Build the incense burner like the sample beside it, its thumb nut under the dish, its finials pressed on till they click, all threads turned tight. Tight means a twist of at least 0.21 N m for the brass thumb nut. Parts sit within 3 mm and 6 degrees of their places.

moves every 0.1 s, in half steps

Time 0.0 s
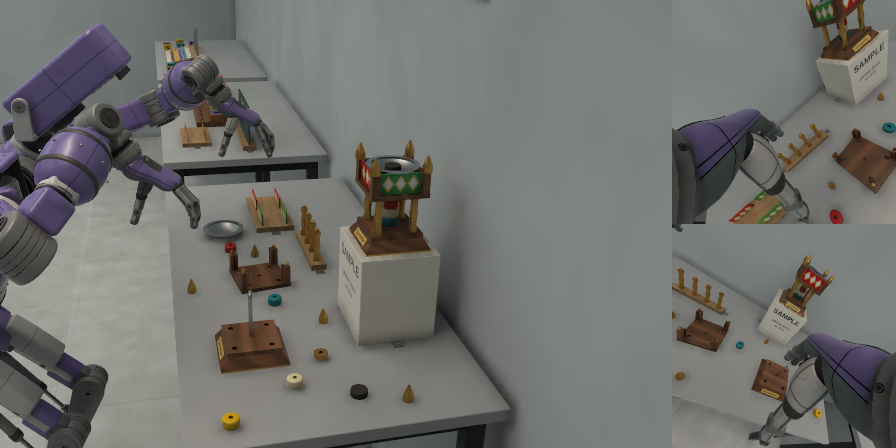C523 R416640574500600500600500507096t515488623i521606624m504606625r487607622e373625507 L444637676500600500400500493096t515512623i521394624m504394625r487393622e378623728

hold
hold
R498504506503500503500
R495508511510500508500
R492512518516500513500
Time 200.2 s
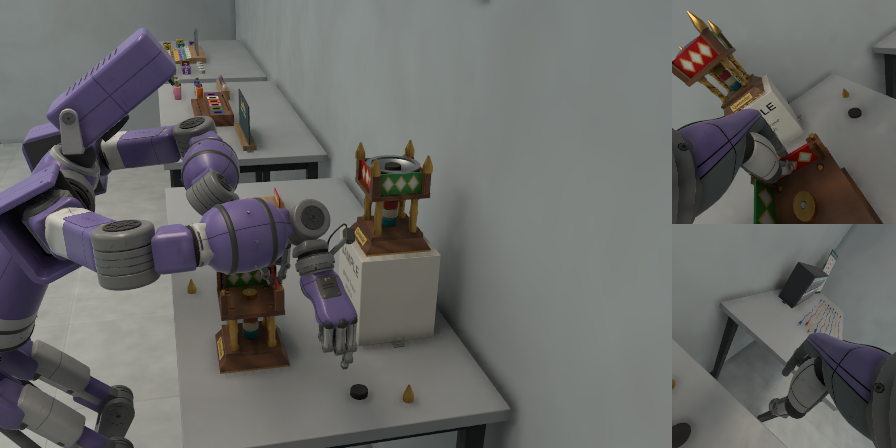C523 R503666499500600501542501409024t515520625i515574625m506543574r490540566e421619493 L471668566507600502404507473000t516460623i516446625m507455563r490457556e423617632

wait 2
Lt501494499i501507498
Lt500498499i500503499
Lt500501500i500499500
Li500499500
L500498500t500502500i500498500
L500494500i500498500
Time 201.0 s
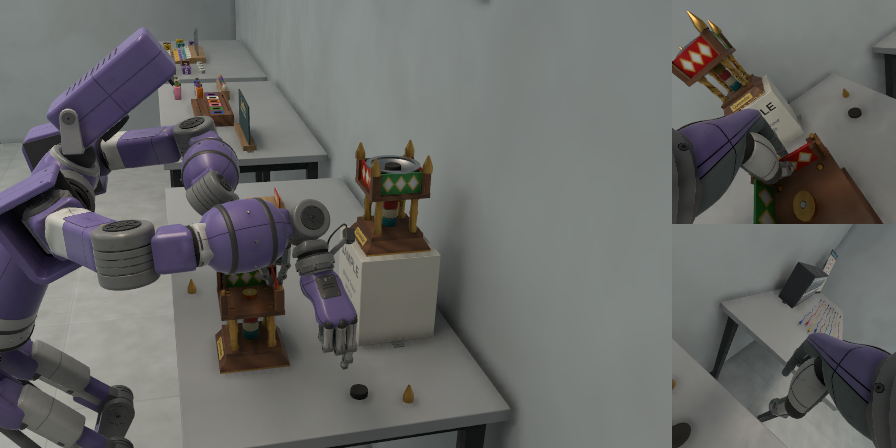C523 R503666499500600501543501409024t515520625i515574625m506543574r490540566e421619493 L471668566507600502404507473000t515462624i516444625m507455563r490457556e423617631

L500482504t500505500i499495500m500500501r500500501
L498468514t500505500i499495500m500502504r500502505
L497454538i499495500m500503505r500501505
L495452563t500503500m500500505r500501505
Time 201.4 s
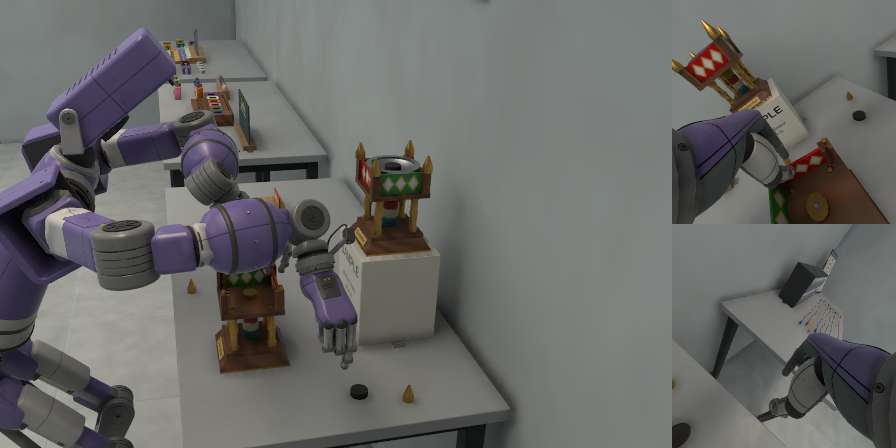C523 R503666499500600501543501409024t515520625i515574625m506543574r490540566e421619493 L471661570507600502404507473005t515467624i515439625m507457567r490458560e423613636

L494462586t500502501m500500504r500501505
L492476601m500499504r500501504e493482599
L493488605499500502500r500501503e486486605
L492494607m499500502e482498605
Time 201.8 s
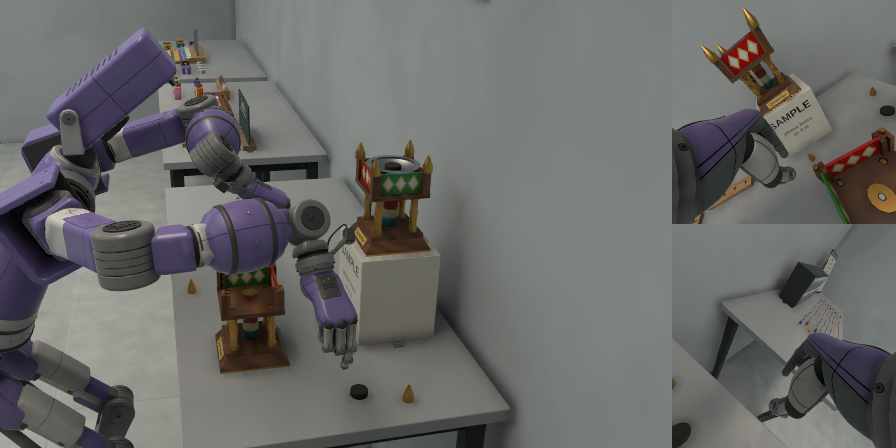C523 R503666499500600501543501409024t515520625i515574625m506543574r490540566e421620493 L469655591507600501404507473008t515469625i515437625m507456572r490460565e422609657

L492500607501502503500m499500502e476506603
L493506605e470508598
L492510607501500503500e462506595
L491510605m500500501
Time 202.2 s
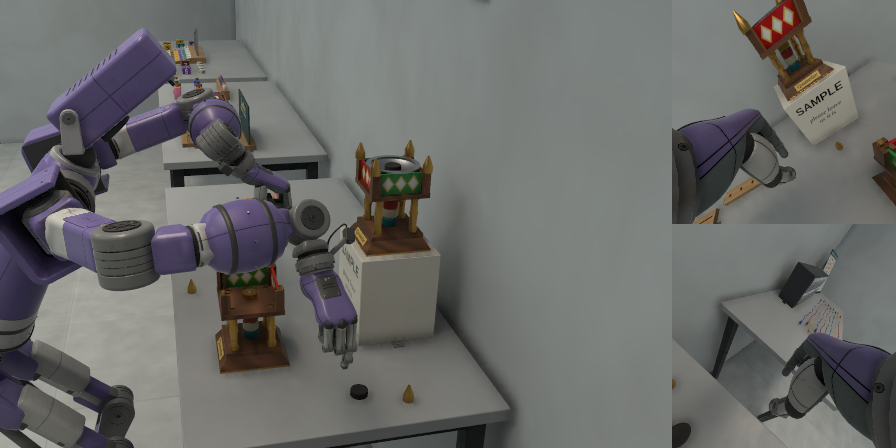C523 R503666499500600501543501409024t515520625i515574625m506543574r490540566e421620493 L468656611506600501404506474008t515469625i515437625m506456573r490460566e415611679

L493512605499500502500
L493514605
L492516607501500503500
L492518603e438518569
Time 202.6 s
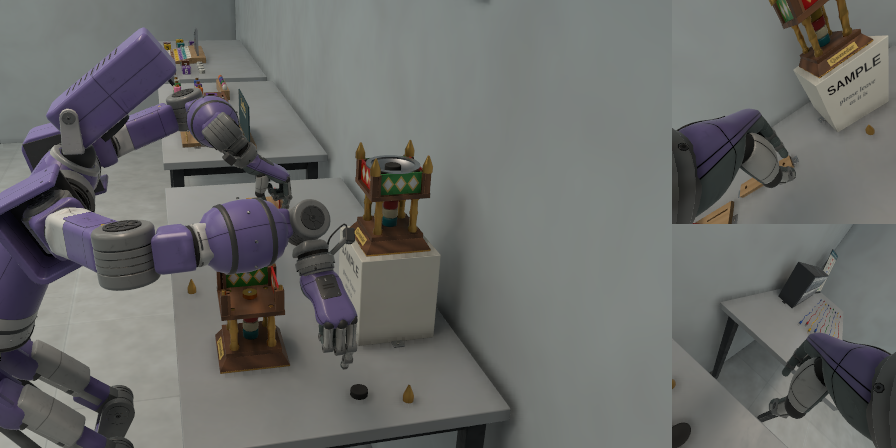C523 R503666499500600501543501409024t515520625i515574625m506543574r490540566e421619493 L466659638505600501403505474008t515469625i515437625m506456574r490460566e404616698

L493518604e434518563
L493518604499500502500e432522558
L492518603e430522553
L492520603e431520545
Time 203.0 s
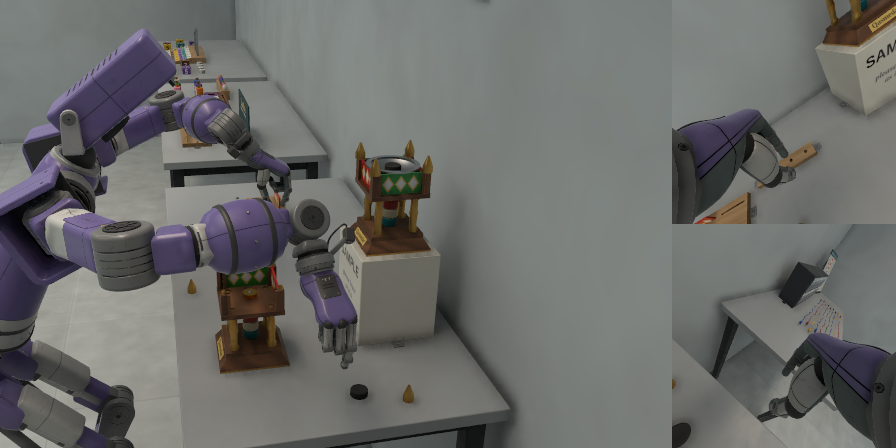C523 R503665499500600501543501409024t515520625i515574625m506543574r490540566e421620493 L464663660504600500403504474008t515469625i515437625m506456574r490460566e388621712

L492522603
L493524605502500501500
L492524603501500503500
L492522603
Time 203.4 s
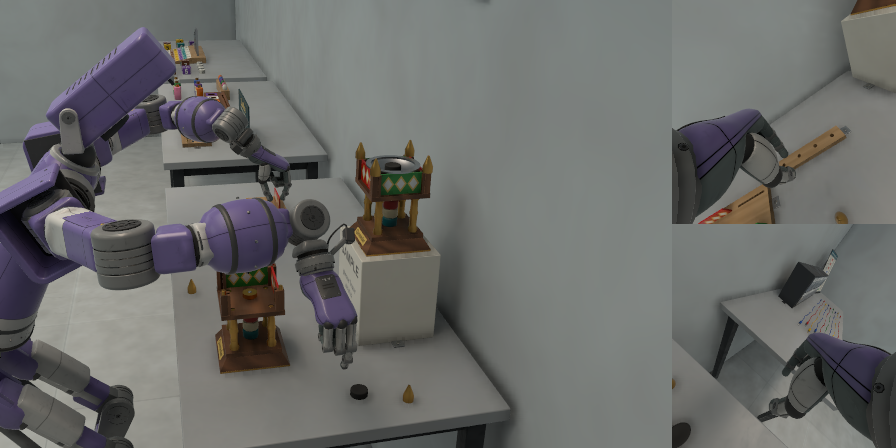C523 R503666499500600501542501409024t515520625i515574625m506543574r490540566e421619493 L462668683503600501403503475008t515469625i515437625m506456574r490460566e374626719

L493524605
L492524603500500500500e453508515
L491526605
L492524603500500500500
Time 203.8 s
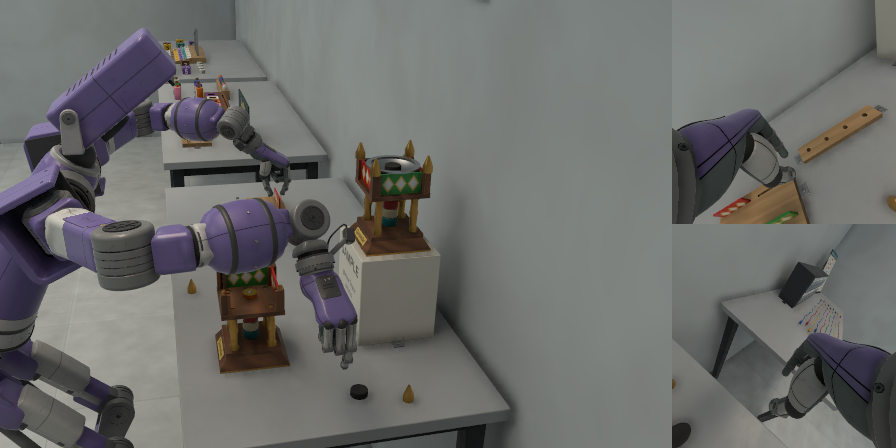C523 R503666499500600501543501409024t515520625i515574625m506543574r490540566e421620493 L460673706502600500403502475008t515469625i515437625m506456574r490460566e364629722

L492524601
L493528604499500502500
L491528605
L492526601502502501500
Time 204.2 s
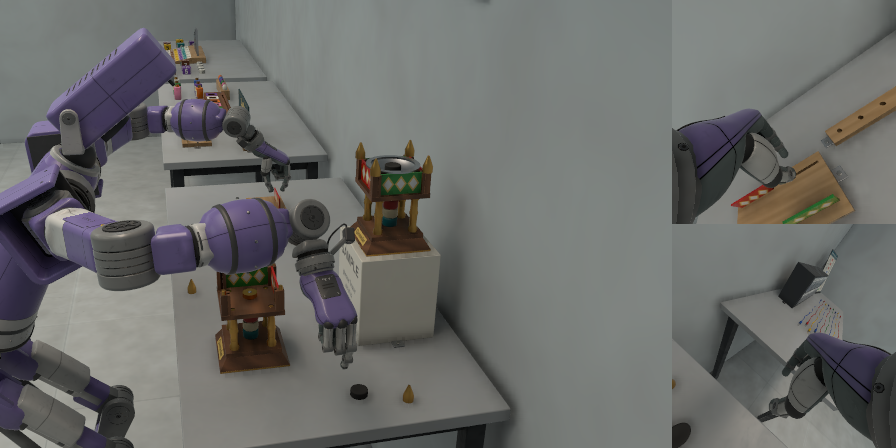C523 R503666499500600501543501409024t515520625i515574625m506543574r490540566e421620493 L459679729501600499403501475008t515469625i515437625m506456574r490460566e360631723

L492526601
L492528601e516506498
L492528596500500500500e528504496
L492524586
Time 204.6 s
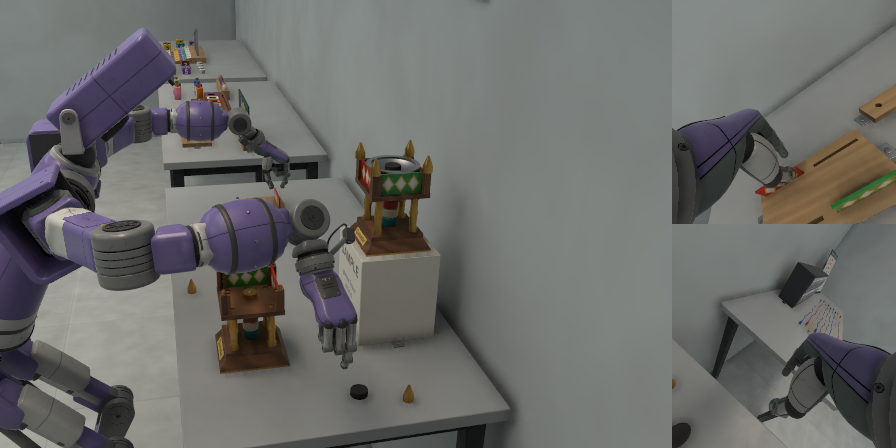C523 R503666499500600501542501409024t515520625i515574625m506543574r490540566e421619493 L457685751501600499403501476008t515469625i515437625m506456574r490460566e363633722

L494520565502500501500
L496514542
L498506521
hold
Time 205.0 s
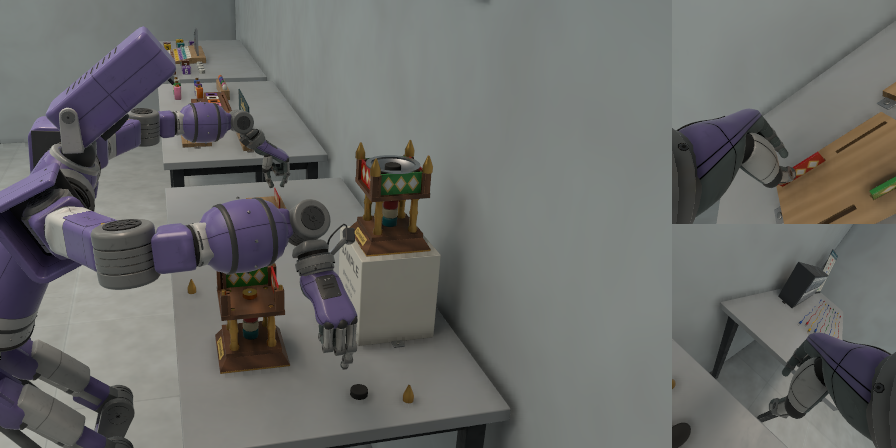C523 R503666499500600501543501409024t515520625i515574625m506543574r490540566e421619493 L456688761501600500403500476008t515469625i515437625m506456574r490460566e368635721

hold
hold
L500510500
L500522500
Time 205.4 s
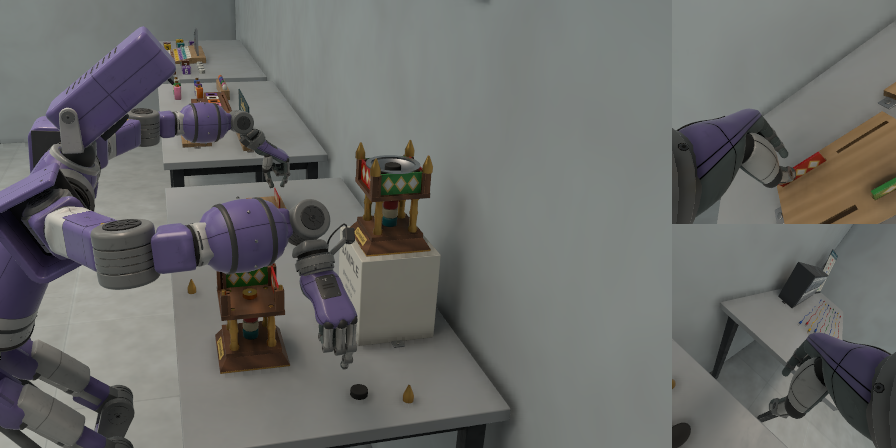C523 R503666499500600501542501409024t515520625i515574625m506543574r490540566e421619493 L456689761501600500403501476008t515469625i515437625m506456574r490460566e368635721

L501532498499498502500
L501536498
L500532500
L500524500
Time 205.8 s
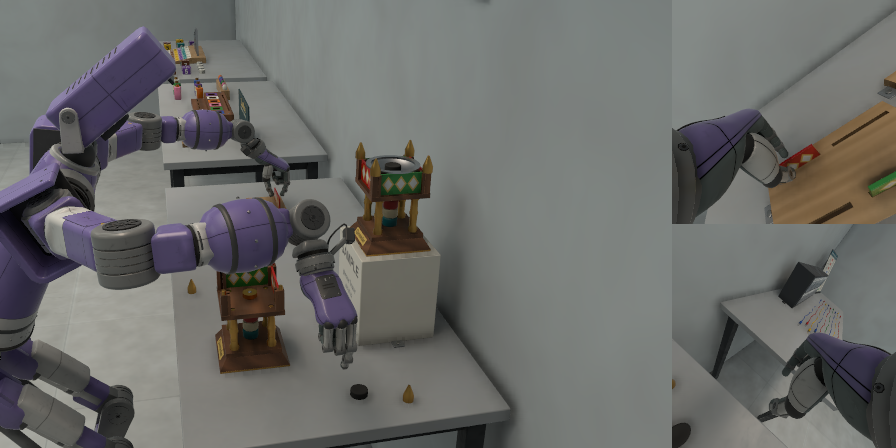C523 R503666499500600501543501409024t515520625i515574625m506543574r490540566e421619493 L456696761500600500403500475008t515469625i515437625m506456574r490460566e369638721

L500512500
L500504500
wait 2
Lt500494500i500505500
hold
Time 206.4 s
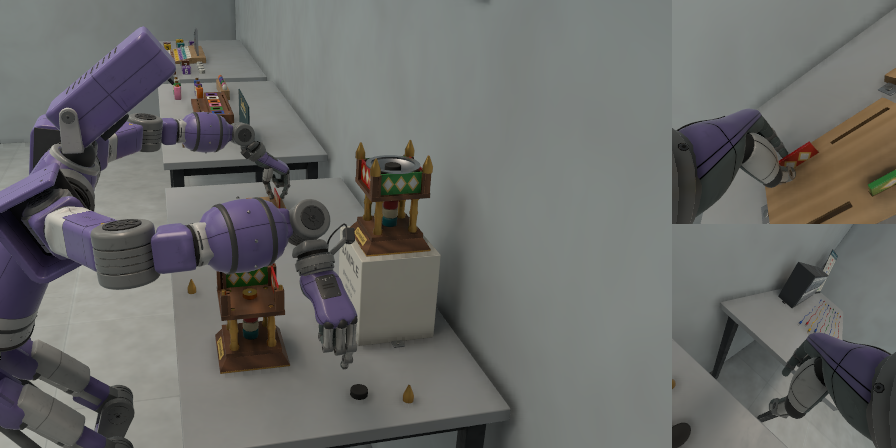C523 R503666499500600501543501409024t515520625i515574625m506543574r490540566e421619493 L456698761500600500403500475006t515468625i515438625m506456574r490460566e369639721

Lt500494500i501505500
Lt500494500i501505500
Lt500495500i501505500
Lt500495500i500505500
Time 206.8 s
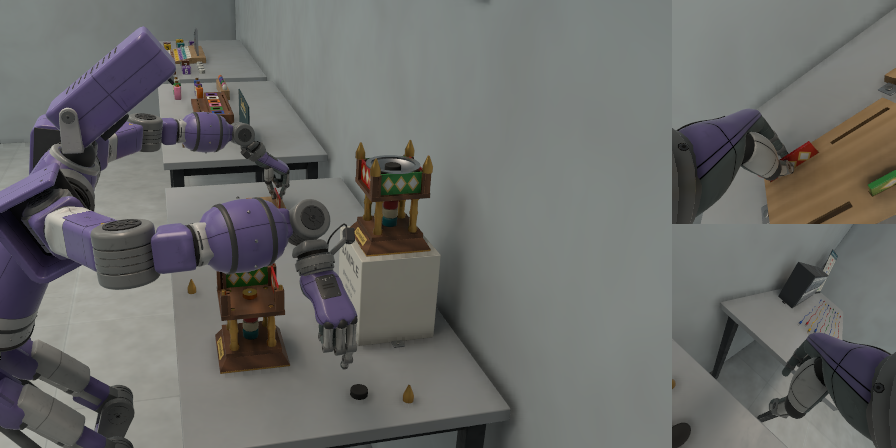C523 R503666499500600501542501409024t515520625i515574625m506543574r490540566e421619493 L456698761500600500403500475000t515461625i516444626m506456574r490460566e369639721

Lt500496499i500503499
L500498500t501492497i501507497m500500498r500500499
L501486498t501489496i502510496m500500497r500500497
L499468491m500500497
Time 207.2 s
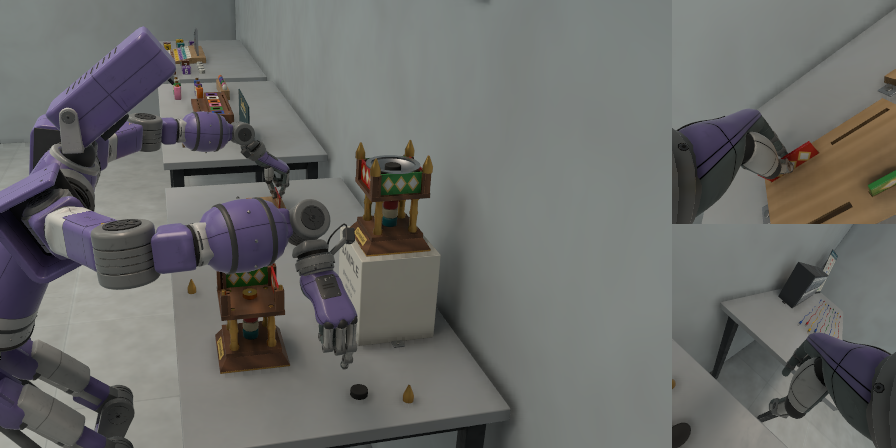C523 R503666499500600501543501409024t515520625i515574625m506543574r490540566e421619493 L457696761500600500403500475000t515459625i516445626m506456572r490460564e369638721

L501454466501500498500m500500497r500500497
L501450440m500500497r500500497
L502452418m500500497e459472509
L502456408499498497500m500500497r500500497
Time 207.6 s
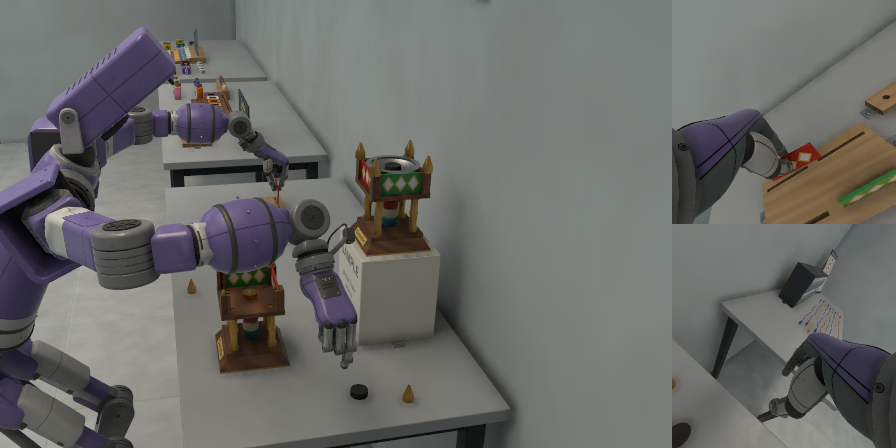C523 R503666499500600501543501409024t515520625i515574625m506543574r490540566e421620493 L457686749501600501403501475000t515459625i517445626m506456569r490460561e362633723

L504460404
L504462402498498499500m500500497r500499497
L503466399500498500500
L503470399501498498500m500500497
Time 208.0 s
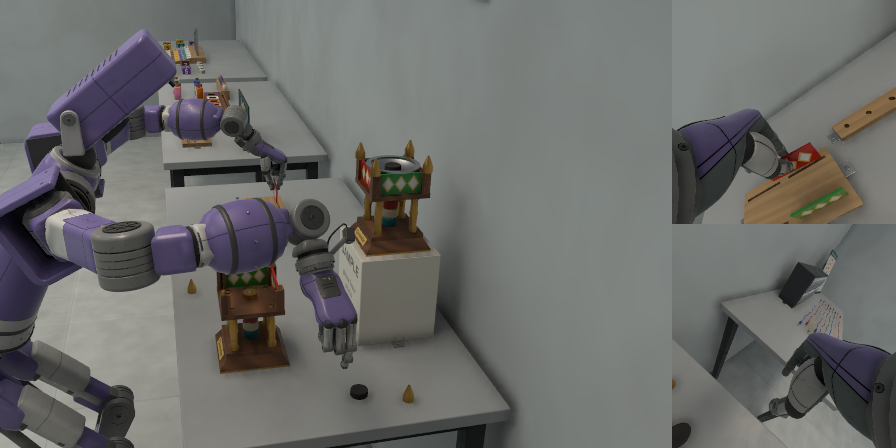C523 R503665499500600501543501409024t515520625i515574625m506543574r490540566e421620493 L457678727502600501404502473000t515459625i517445626m506456565r490459557e358631723

L503470399m500499498r500499499
L505470400498498499500e520484498
L505472400498498499500
L504472398m500500499r499499499
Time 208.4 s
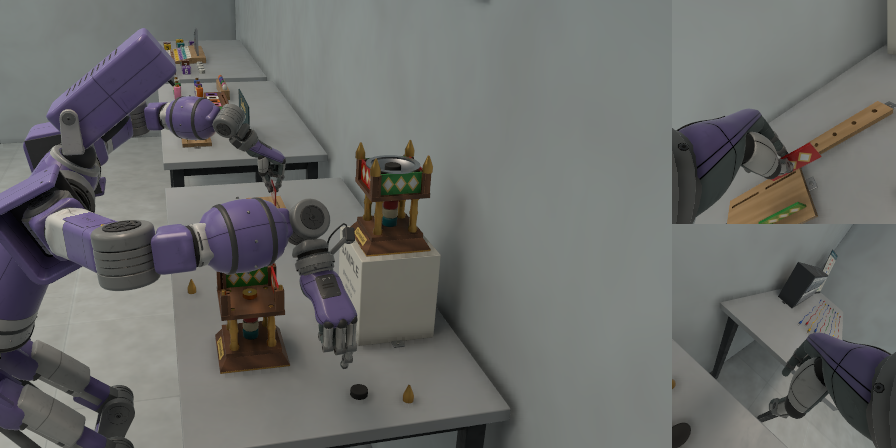C523 R503665499500600501542501409024t515520625i515574625m506543574r490540566e421620493 L458671705504600501404504472000t515459625i517445626m506455563r490458556e361628723

L503474399499500497500
L503474399499498497500
L504474398e555478482
L503476399500498500500e559472479
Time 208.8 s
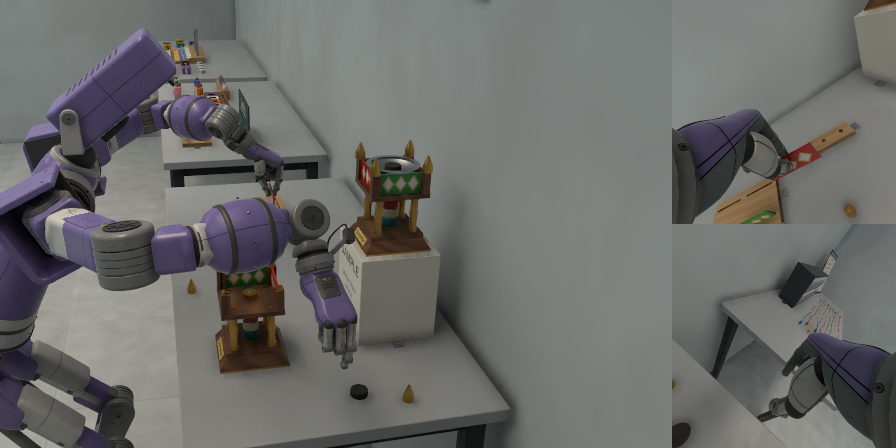C523 R503666499500600501542501409024t515520625i515574625m506543574r490540566e421620493 L459665683505600501405505471000t515459625i517445626m506455563r489457556e371625720

L502476397e563472474
L504476398501500498500e569472466
L504478398
L503476399499498497500
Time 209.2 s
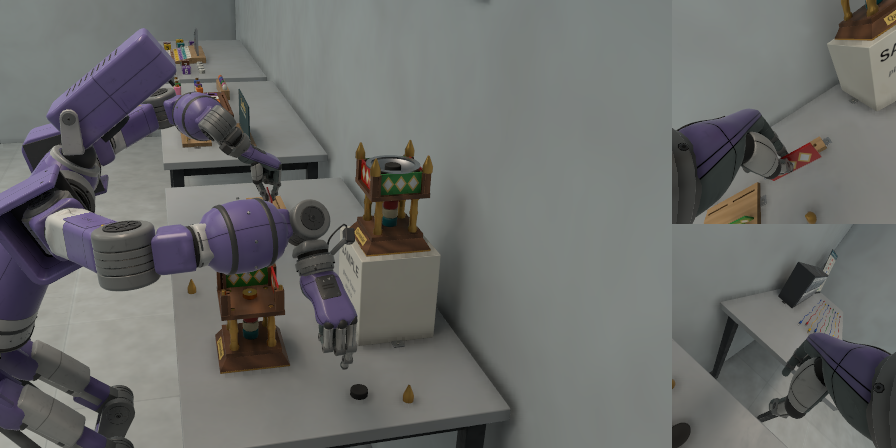C523 R503666499500600501542501409024t515520625i515574625m506543574r490540566e421620493 L459660660506600502405507470000t515459625i517445626m506455563r489457556e386619712

L502476397
L502478401e568466437
L504480404501498498500
L503482415
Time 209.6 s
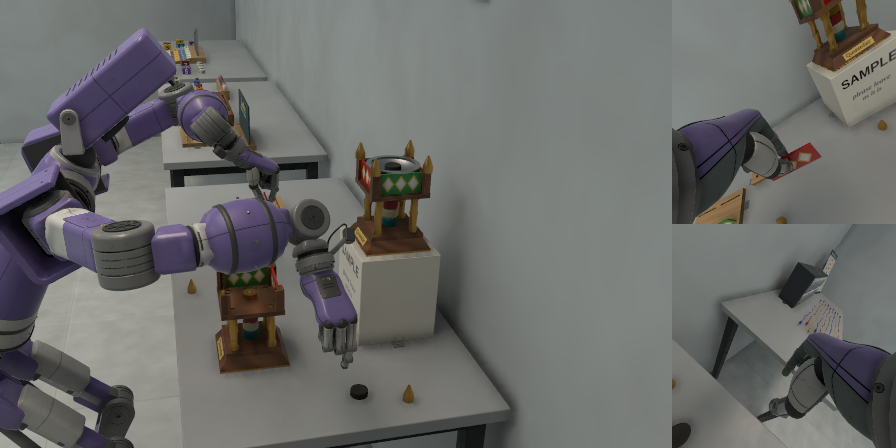C523 R503666499500600501542501409024t515520625i515574625m506543574r490540566e421620493 L460655639508600502405508468000t515459625i517445626m506455563r489457556e401613699

L503486436
L502490460
L500496480
hold
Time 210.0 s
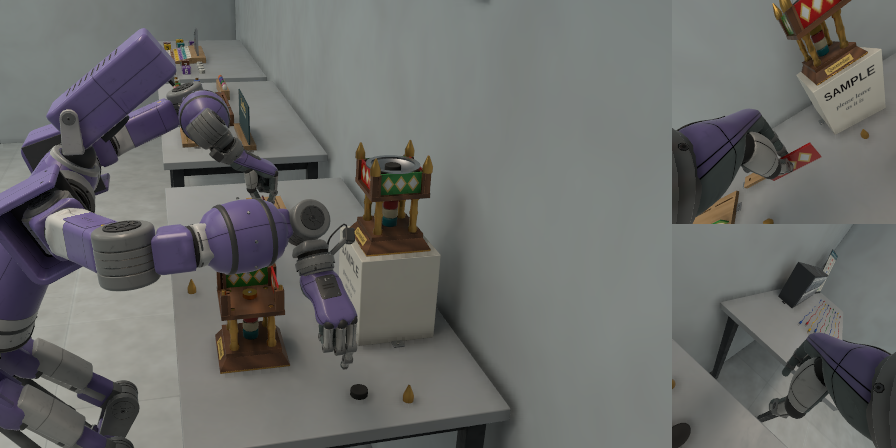C523 R503666499500600501543501409024t515520625i515574625m506543574r490540566e421620493 L460653628508600502406508468000t515459625i517445626m506455563r489457556e408610691

hold
hold
B499498500
Lt502490496 B495492500
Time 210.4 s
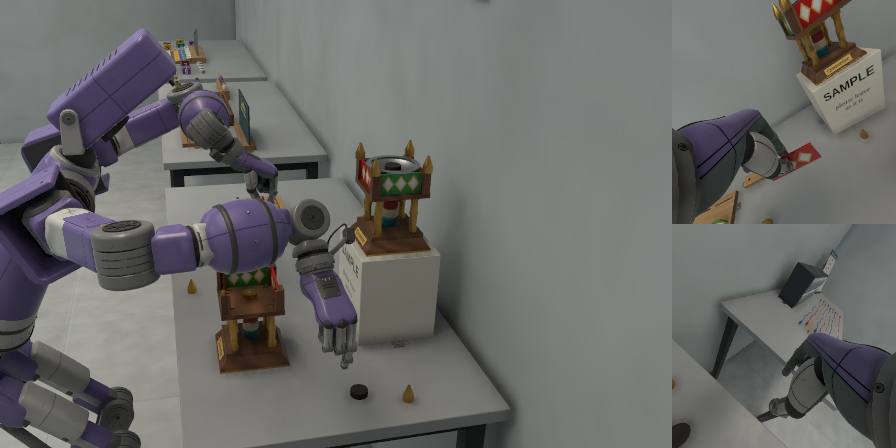C523 R503666499500600501543500409024t515520625i515574625m506543574r490540566e421620493 L460653628508600502406508468000t515459625i517445626m506455563r489457556e407610691

B491484499
B487477499
B484472499
B482470499
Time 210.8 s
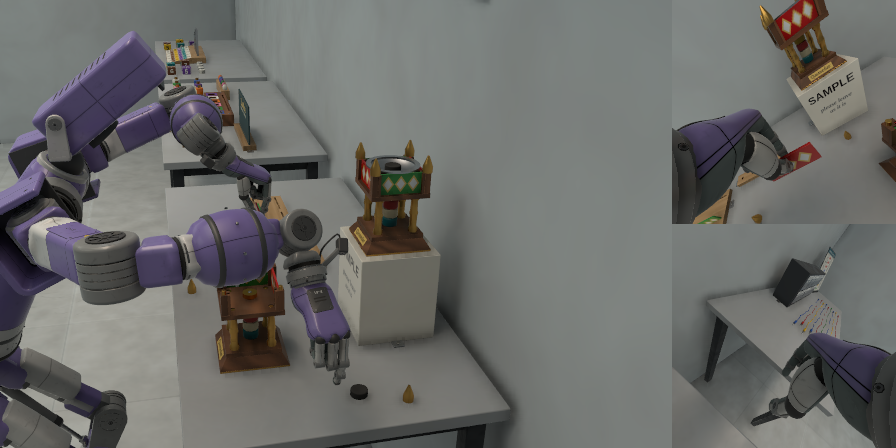C523 R499666486500600501542501409024t515520625i515574625m506543574r490540566e418620482 L457653616508600502405508468000t515459624i517445626m506455563r489457556e405611681

B482470499
B485474499
B488480499
B493487499
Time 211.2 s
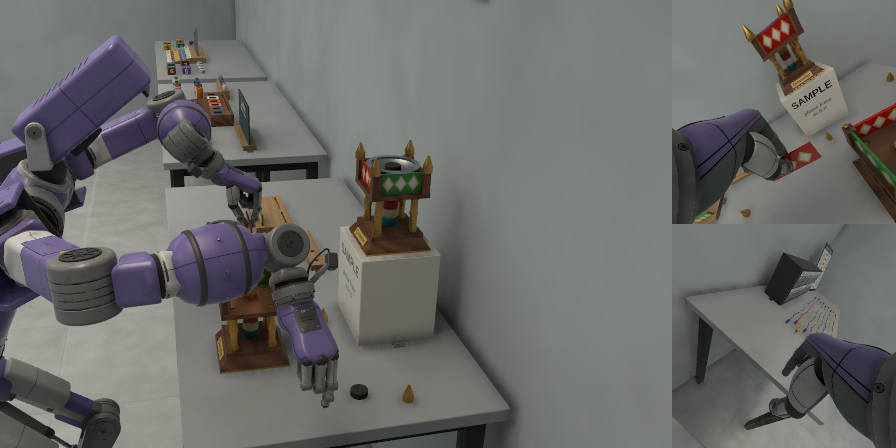C523 R495666473500600501542501409024t515520625i515574625m506543574r490540566e414620469 L453653603508600502405508469000t515459624i517445626m506455563r489457556e401610668

B497494500
L501500503
hold
hold
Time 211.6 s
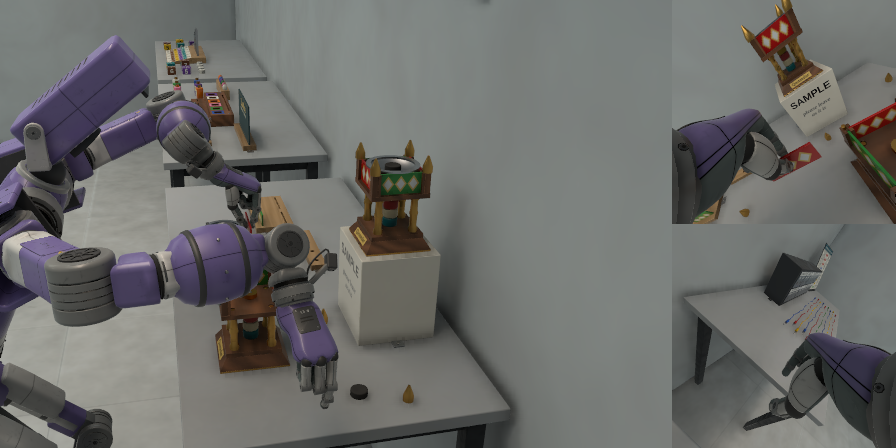C523 R495666473500600501542501409024t515520625i515574625m506543574r490540566e413620468 L453653603508600502405508469000t515459624i517445626m506455563r489457556e401610666

hold
hold
L497498486
L495496470
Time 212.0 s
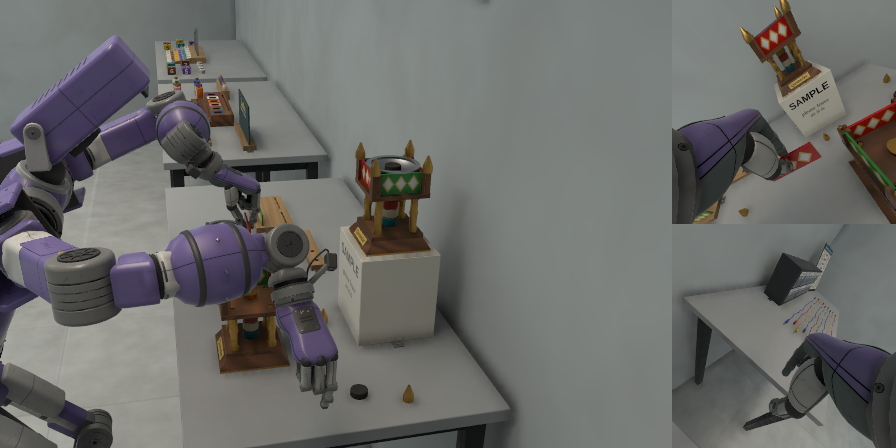C523 R495666473500600501542501409024t515520625i515574625m506543574r490540566e413620468 L453653601508600502405508469000t515459624i517445626m506455563r489457556e402610665

L491492449
L489490428
L485490416e534480425
L484490409e530478417
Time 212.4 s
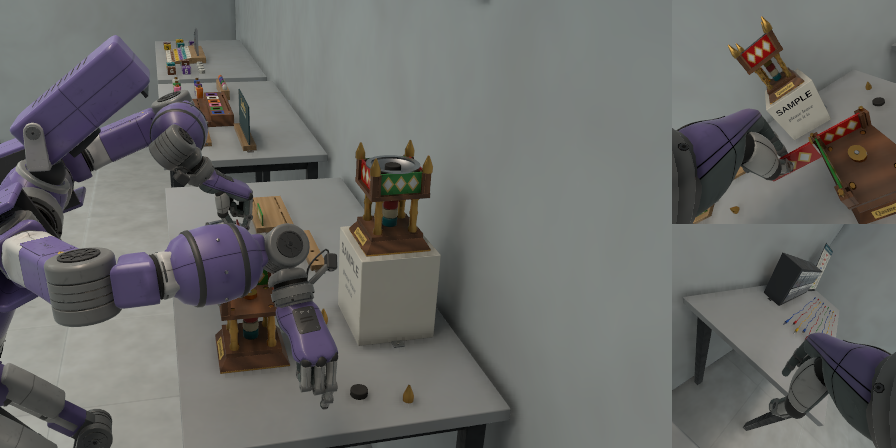C523 R495666473500600501542501409024t515520625i515574625m506543574r490540566e413620468 L450651585508600502405508469000t515459624i517445626m506455563r489457556e408607653

L483492406e526478411
L483496406e514464410
L484502413e508468414
L486508425e509490426
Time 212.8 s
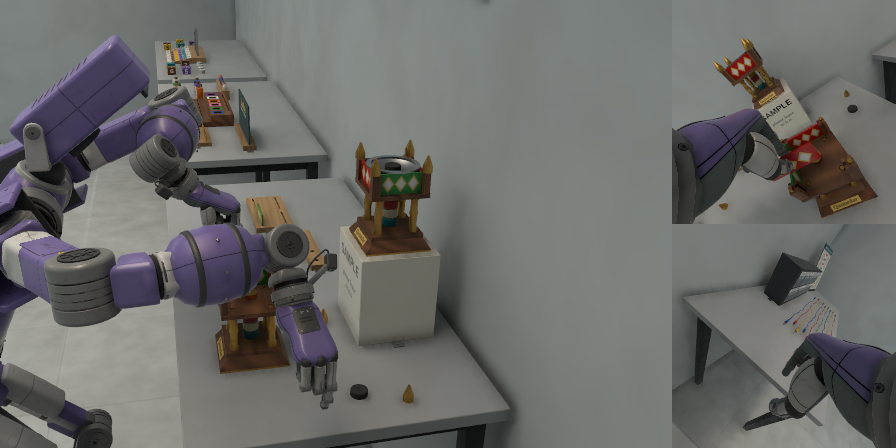C523 R495666473500600501542501409024t515520625i515574625m506543574r490540566e413620468 L446651565508600502405508468000t515459624i517445626m506455563r489457556e411601633

L490514450e509504454
L496516474e506508474
L499512491e503504488
hold
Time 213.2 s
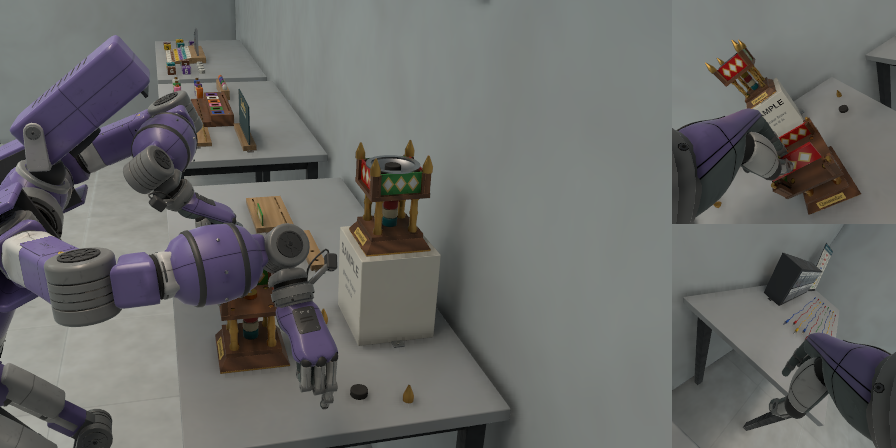C523 R495666473500600501542501409024t515520625i515574625m506543574r490540566e413620468 L445653560508600502405508468000t515459624i517445626m506455563r489457556e413602626

hold
hold
L498502499503500499500
L498506499507502499500
L499510497509504499500
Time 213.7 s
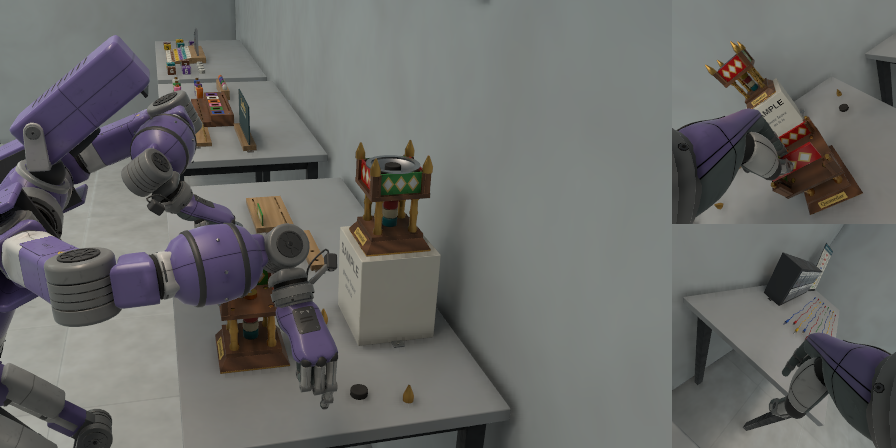C523 R495666473500600501542501409024t515520625i515574625m506543574r490540566e413620468 L445654560509599505405510470000t515459624i517445626m506455563r489457556e413602625

L501512498509502499500
L502508501507500499500
L502506501
L498502499502500501500
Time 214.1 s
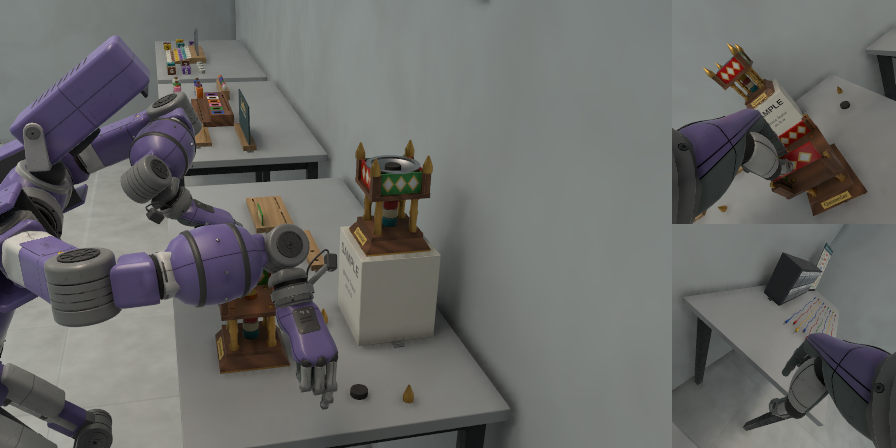C523 R495666473500600501542501409024t515520625i515574625m506543574r490540566e413620468 L445656560509599509405512471000t515459624i517445626m506455563r489457556e413602623

L496502498502502501500t502491497i501511496
hold
L503502499502498501500
L503502499502498501500
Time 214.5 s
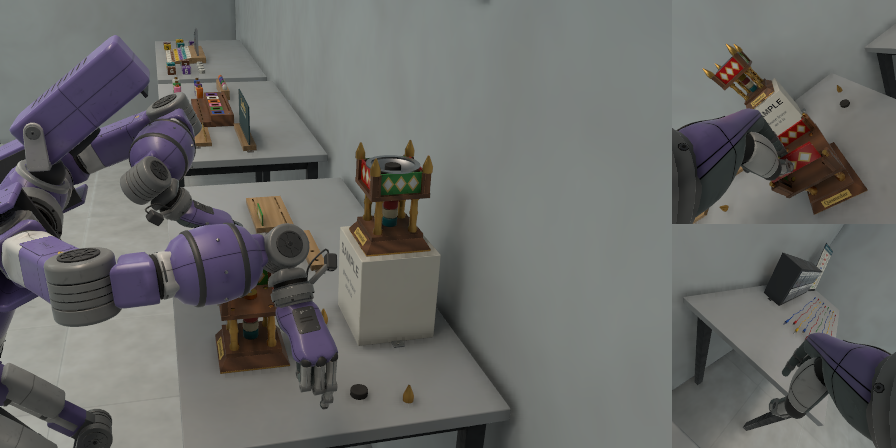C523 R495666473500600501542501409024t515520625i515574625m506543574r490540566e413620468 L445656560509599511405511471000t515460624i516446626m506455563r489457556e413602622

L501504498
L499502497
hold
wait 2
L500502500500502500500
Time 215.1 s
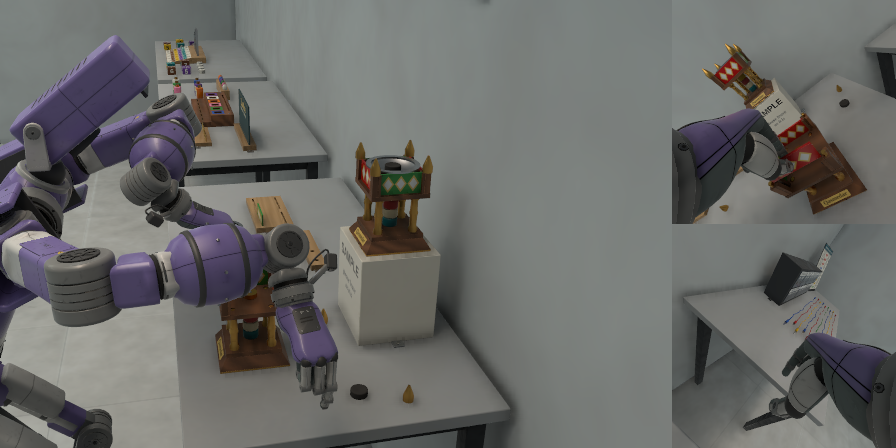C523 R495666473500600501542501409024t515520625i515574625m506543574r490540566e413620468 L445657559509599511405512471000t515460624i516446626m506455563r489457556e413602622

L502502501497504501500
L502504501496504500500
L502502501496504500500
L500502500496500500500
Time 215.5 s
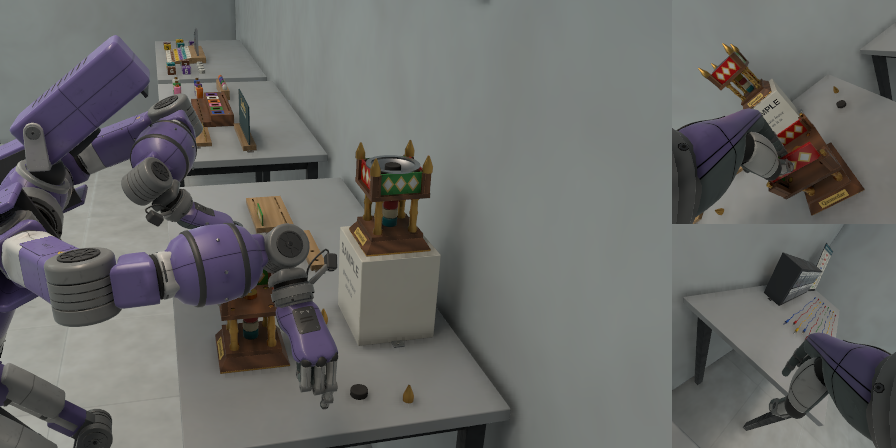C523 R495666473500600501542501409024t515520625i515574625m506543574r490540566e413620468 L446657559509599508404511473000t515460624i516446626m506455563r489457556e413603624

L498502499498496499500
L498502499498498499500
L500502500498502499500
L501502503496504498500
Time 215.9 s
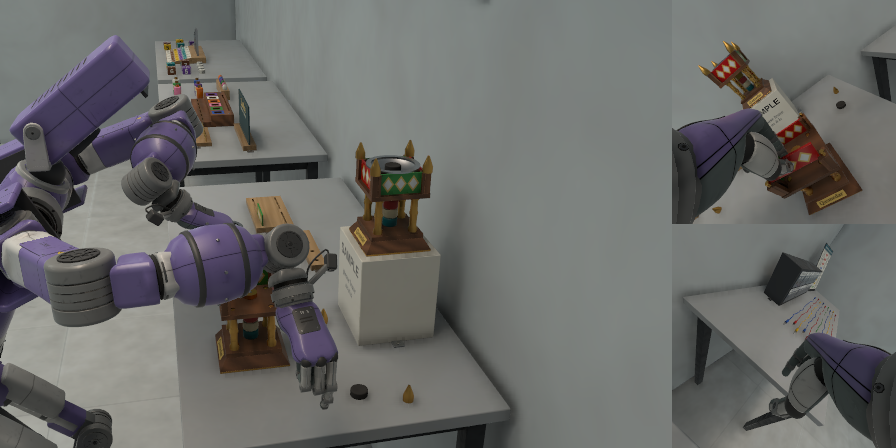C523 R495666473500600501542501409024t515520625i515574625m506543574r490540566e413620468 L445658559509599507404511473000t515460624i516446626m506455563r489457556e414603624

L500506504494500500500
L498506504494498500500
hold
hold
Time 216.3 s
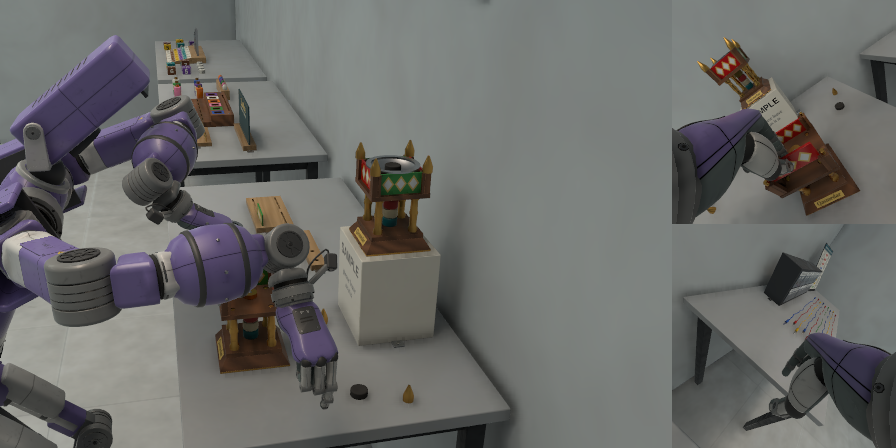C523 R495666473500600501542501409024t515520625i515574625m506543574r490540566e413620468 L445659560510599503404510472000t515460624i516446626m506455563r489457556e414604626

L500500500
hold
L500506500
L500518500
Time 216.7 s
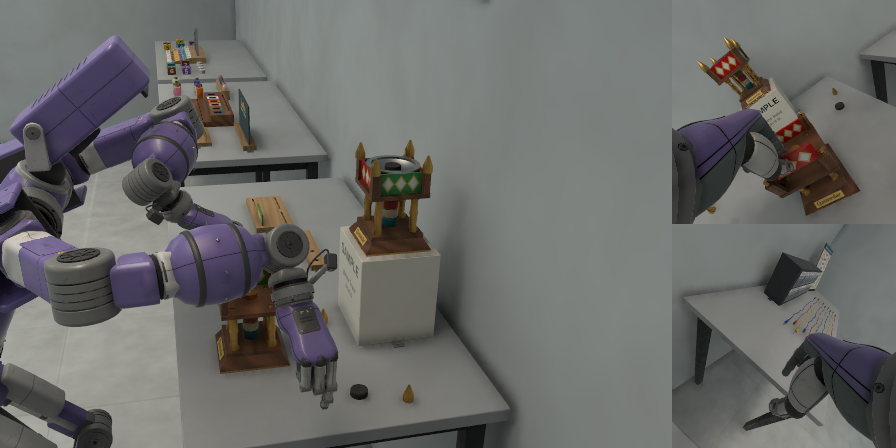C523 R495666473500600501542501409024t515520625i515574625m506543574r490540566e413620468 L445659560510599503405510472000t515460624i516446626m506455563r489457556e414605626

L500528500
L500532500
L500532500
L500524500
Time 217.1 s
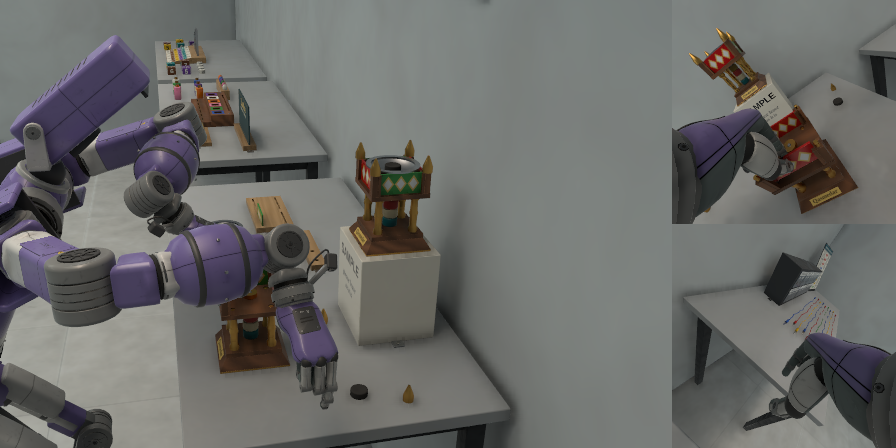C523 R495666473500600501542501409024t515520625i515574625m506543574r490540566e413620468 L445666560510599503405510472000t515460624i516445626m506455563r489457556e415608626

L500516500e501502498
hold
hold
hold
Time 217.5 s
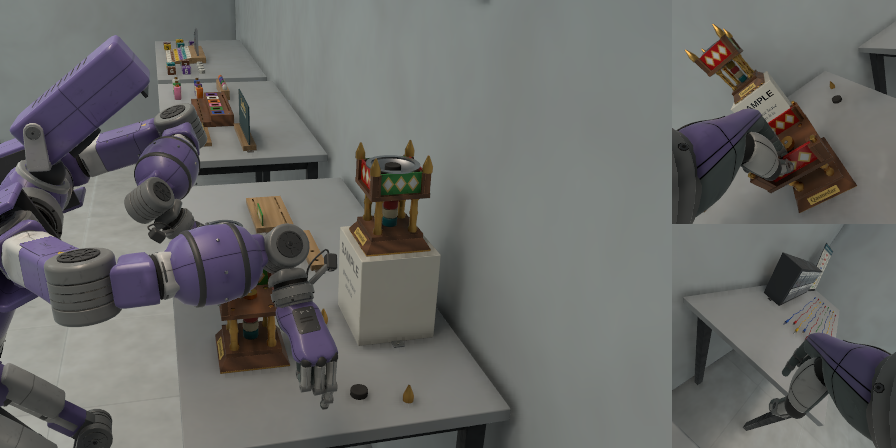C523 R495666473500600501542501409024t515520625i515574625m506543574r490540566e413620468 L445668560510599503404510472000t515460624i516445626m506455563r489457556e415609626

Lt501495499i501506498
Lt500499500i500501500
Lt500501500i500499500
Lt500501500i500498500
L500498500t500502499
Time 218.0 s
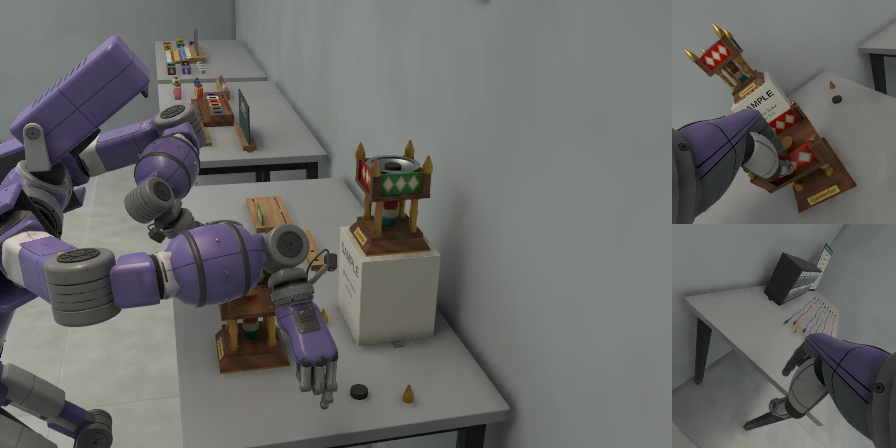C523 R495666473500600501542501409024t515520625i515574625m506543574r490540566e413620468 L445668560510599503404510472000t515461625i516444626m506455563r489457556e415609626

L499494502t500503500i499497500
L498482504t500507500i499494500m500501504r500501504
L500468511r501501505
L501454535m500501508r501501505
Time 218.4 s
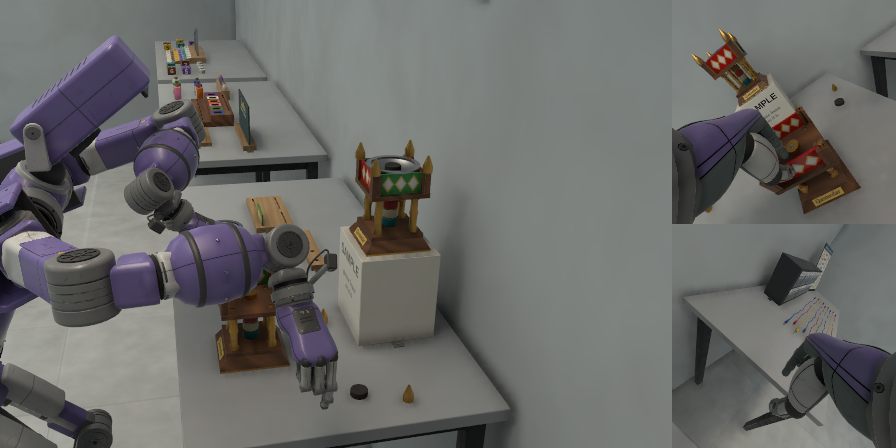C523 R495666473500600501542501409024t515520625i515574625m506543574r490540566e413620468 L445662562510599503404510472006t515468625i515438626m506456566r490458560e415607627

L500450561t500502500m500500505r500501505
L500460582499500502500m500499504r500501505e473478584
L501476596m500500502r500501504e468488597
L500488602m500500502e464504600
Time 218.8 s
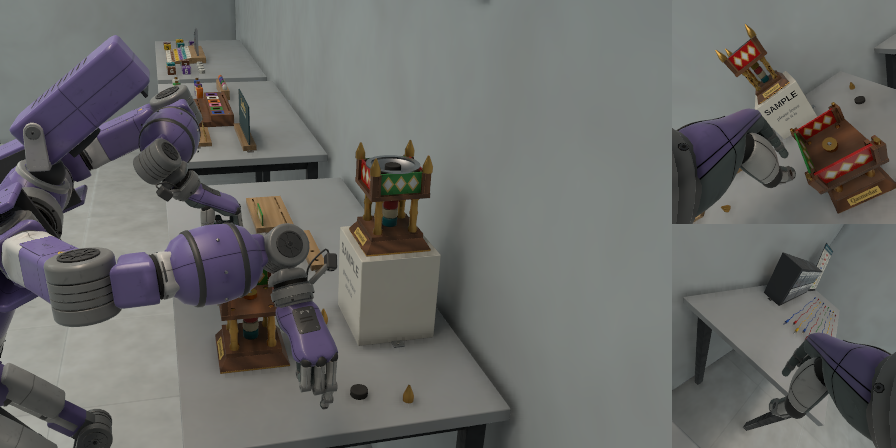C523 R495665473500600501542501409024t515520625i515574625m506543574r490540566e413620468 L445655581509600502404510472007t515469625i515437626m506456572r490460565e409603645

L502496605501502503500m500500502e457512601
L502504603m500500502e452514595
L502508605499500502500e443518593
L500512602499500502500
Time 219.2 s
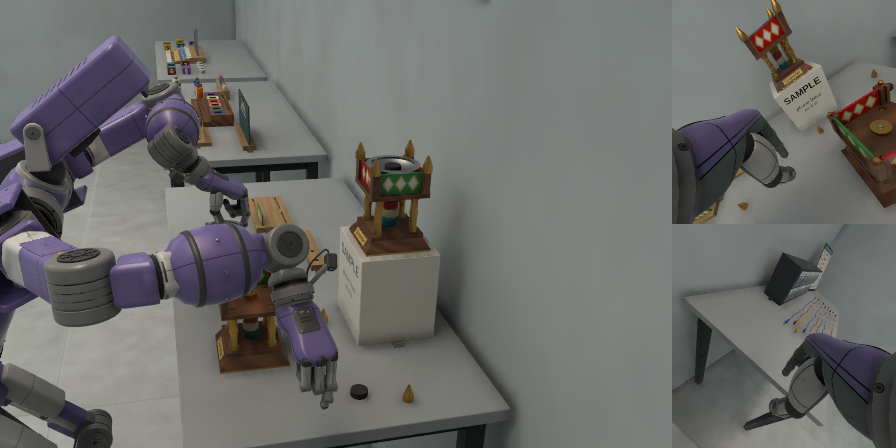C523 R495666473500600501542501409024t515520625i515574625m506543574r490540566e413620468 L446656604508600502404508473007t515469625i515437626m506456574r490460566e399606666

L500516604
L500518602501500503500
L502518605501500503500e426532569
L500520602e423528559
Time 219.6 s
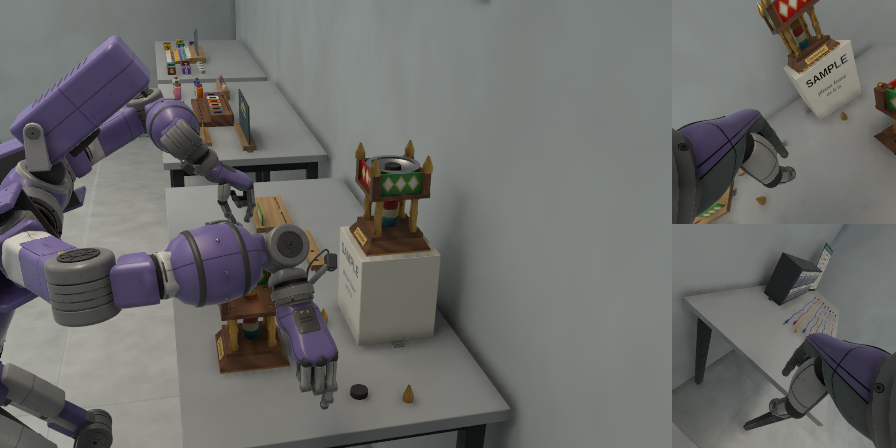C523 R495666473500600501542501409024t515520625i515574625m506543574r490540566e413620468 L446660627506600502404507474007t515469625i515437626m506456574r490460566e383614684

L501520600499500502500e422528552
L500520602
L500522602499502502500
L500524602
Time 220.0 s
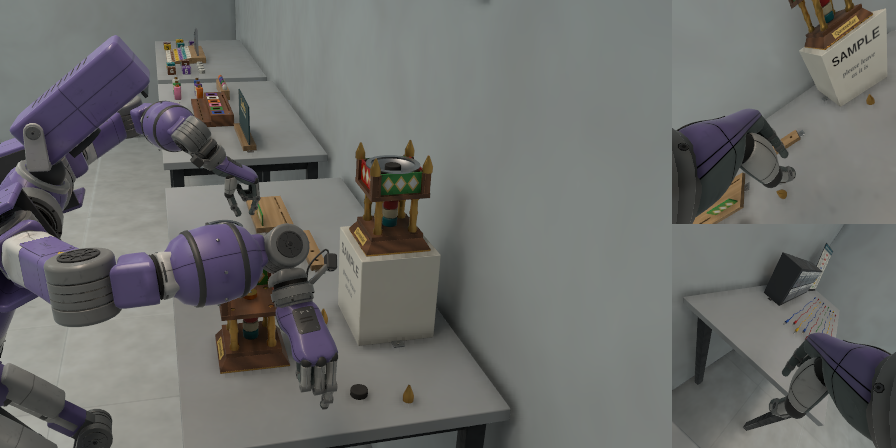C523 R495666473500600501542501409024t515520625i515574625m506543574r490540566e413620468 L446665649505600501403505475007t515469625i515437626m506456574r490460566e367621694

L502526603501500503500
L502526603
L499526600499500502500e448514511
L499528601
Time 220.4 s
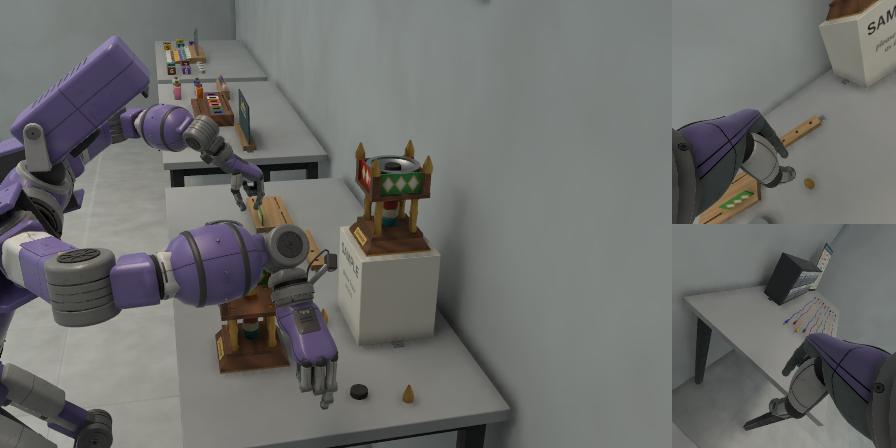C523 R495666473500600501542501409024t515520625i515574625m506543574r490540566e413620468 L446670671503600501403503475007t515469625i515437626m506456574r490460566e354626698

L502526598
L500528602501502503500
L501528600
L501530600
